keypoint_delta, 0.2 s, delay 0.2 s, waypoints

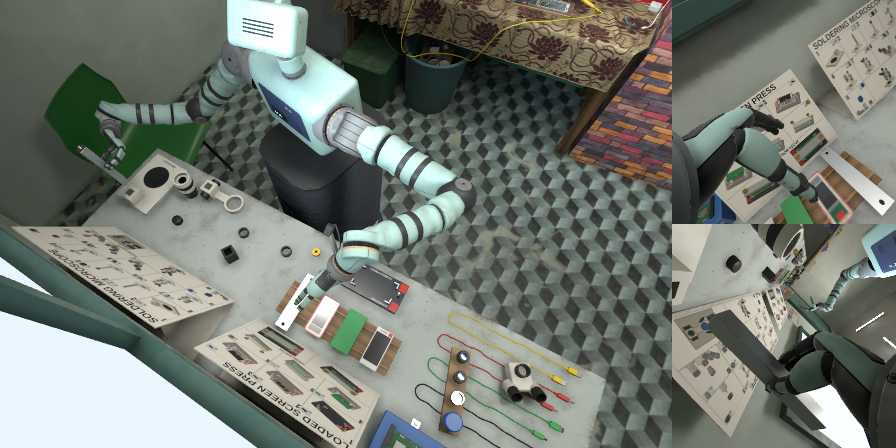R -784 944 727, -34 6 -94, 94 -6 -35, 18, tips 13 24 107, 18 55 107, 3 55 108. L -104 880 285, -26 95 18, 65 3 76, 81, tips 13 10 103, 18 -89 104, 3 -90 105. Base. Camera 1159, -5 89 46, 100 5 0

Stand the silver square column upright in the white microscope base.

R499551504513482495486487505t501531489i499485495m501486495 L501500499499501501499501501 B500500500
